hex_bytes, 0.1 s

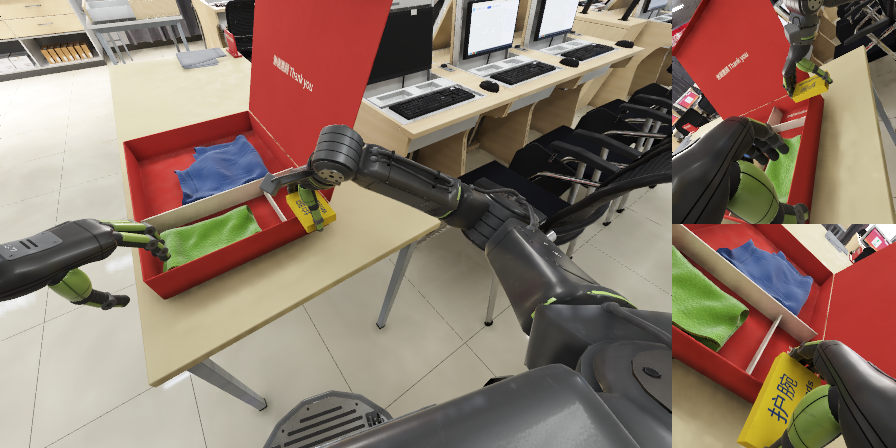R -65 410 404, 0 100 0, -52 0 85, 96, tips 15 -12 122, 21 110 122, 4 109 123, -12 108 121, -28 103 103. L -278 324 188, 11 97 22, -46 25 -85, 59, tips 15 -10 125, 21 -84 126, 4 -84 125, -12 -85 121, -27 -87 109. Base. Head -16 49. Camera 521, 0 75 66, 100 0 0

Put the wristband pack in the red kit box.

7FF87B7FD8008008000978067F38048017F380380080080080E7F08018008008008008008008008008005F5800800800800800800800800800800800800800800800800800800800800
